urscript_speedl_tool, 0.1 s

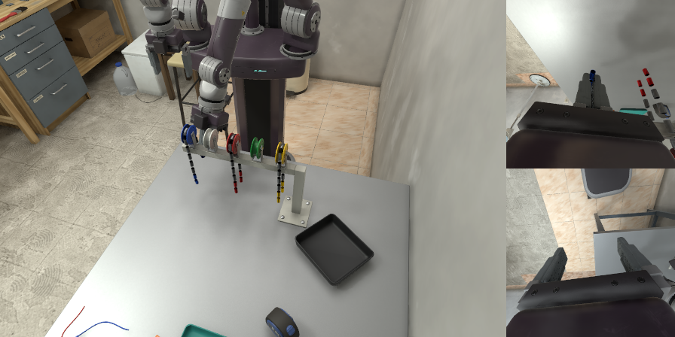R -269 508 881, 0 100 0, 98 0 -21, 94. L -162 626 646, -22 93 -31, 81 0 -58, 7. Camera 742, -3 74 67, 100 4 0

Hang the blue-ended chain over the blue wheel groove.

speedl(in_tool([0.000, 0.000, 0.000, 0.00, 0.00, 0.00]), a=5) # right
rq_move(0) # right
speedl(in_tool([-0.007, 0.004, 0.043, 0.03, -0.04, -0.01]), a=5) # left
rq_move(254) # left
